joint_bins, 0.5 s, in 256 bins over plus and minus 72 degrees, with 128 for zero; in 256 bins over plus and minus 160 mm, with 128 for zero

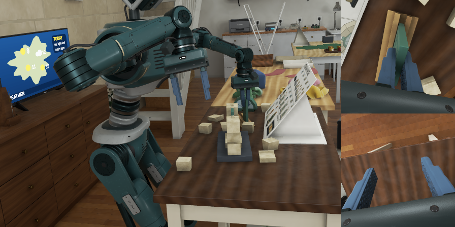R joints 102 89 -77 138 -87 108 -42, 304 -364 289, 18 -19 -96, -98 -1 -19, 66. L joints 82 74 -97 117 81 -78 -27, 379 332 97, 0 0 -100, -95 -32 0, 9. Torso joints 415. Base. Camera 522 -1350 522, -27 93 -26, 96 26 -7

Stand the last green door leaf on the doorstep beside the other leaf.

128 128 128 128 128 128 128 152 143 121 143 136 145 104 139 0 128 128 128 128
